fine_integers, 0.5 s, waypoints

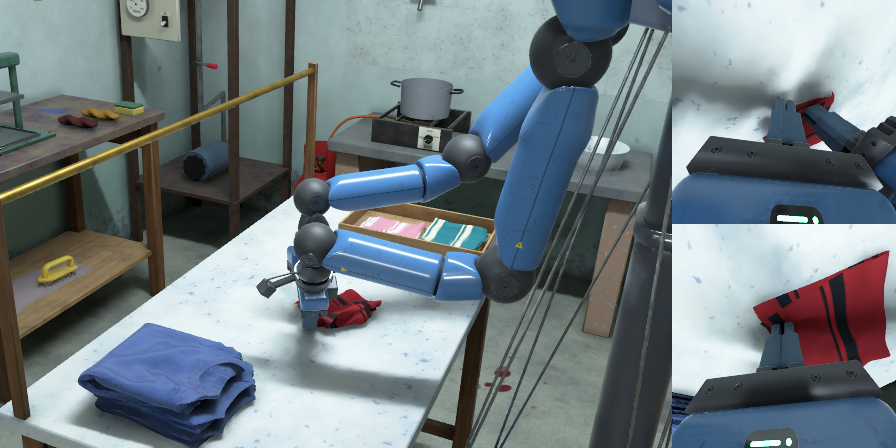R 501 143 18, -8 9 -99, -76 -65 0, 5. L 480 206 23, 19 -37 -91, 51 -75 42, 2. Base. Camera -33 1347 759, 35 -85 -39, -92 -40 5
50086,14317,1798,-28059,12953,1695,489,47971,20586,2297,26004,7775,1137,153,0,0,0

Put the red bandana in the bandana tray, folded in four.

50284,14150,1337,-28065,12947,1697,745,47962,20584,2305,25993,7773,1140,0,-12,-19,6
